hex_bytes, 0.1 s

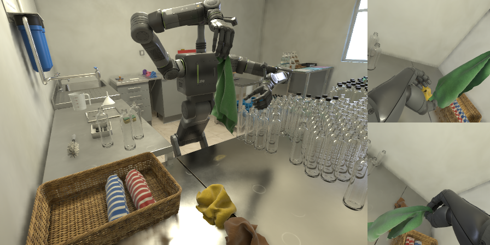R 143 51 767, -15 95 -27, 36 -20 -91, 0, tips 15 47 122, 19 57 126, 4 54 124, -13 50 122, -27 52 109. L 295 253 860, -88 31 -35, -37 0 93, 42, tips 15 -18 124, 21 -75 125, 4 -75 125, -13 -76 121, -27 -78 109. Base. Camera 604, -2 38 93, 100 4 0

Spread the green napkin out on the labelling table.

80C8107F4835838885FFF800800800800800800800800800800800800800800800800800800800800800903800800800800800800800800800800800800800800800800800800
